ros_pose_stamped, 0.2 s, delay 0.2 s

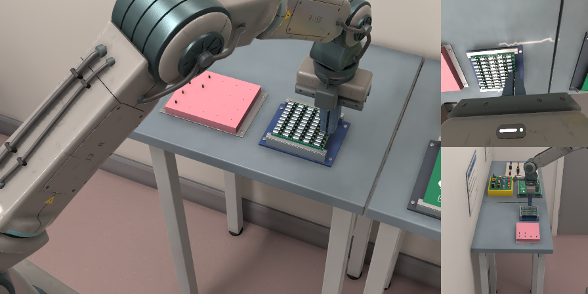R 638 -188 851, 0 0 -100, 15 -99 0, 3. Camera -48 -481 1651, 52 40 -76, 56 -83 -5
pose: {position: {x: 0.6383, y: -0.1877, z: 0.8515}, orientation: {x: 0.997, y: 0.077, z: -0.001, w: 0.000}}
gripper: {position: 0.0026}

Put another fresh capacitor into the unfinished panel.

pose: {position: {x: 0.6383, y: -0.1877, z: 0.8439}, orientation: {x: 0.997, y: 0.077, z: -0.001, w: 0.000}}
gripper: {position: 0.0000}
